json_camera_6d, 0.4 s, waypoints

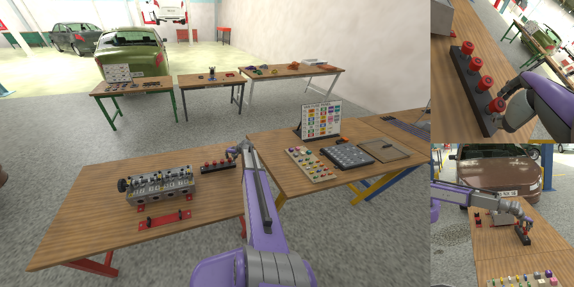R 111 116 1092, -1 74 67, -70 -48 53, 35, tips 15 21 122, 24 70 123, 6 72 123, -8 31 78, -18 32 70. Base. Camera 905, 0 -75 -67
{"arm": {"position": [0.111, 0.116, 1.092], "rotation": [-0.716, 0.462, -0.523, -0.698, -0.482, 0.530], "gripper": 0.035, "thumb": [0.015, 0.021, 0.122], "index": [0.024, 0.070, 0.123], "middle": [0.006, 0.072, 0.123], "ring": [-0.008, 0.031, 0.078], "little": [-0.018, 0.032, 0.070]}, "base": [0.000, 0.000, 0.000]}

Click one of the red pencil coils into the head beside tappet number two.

{"arm": {"position": [0.111, 0.119, 1.094], "rotation": [-0.716, 0.463, -0.522, -0.698, -0.482, 0.530], "gripper": 0.011, "thumb": [0.016, 0.029, 0.121], "index": [0.024, 0.063, 0.123], "middle": [0.006, 0.064, 0.123], "ring": [-0.008, 0.031, 0.077], "little": [-0.018, 0.032, 0.070]}, "base": [0.000, 0.000, 0.000]}
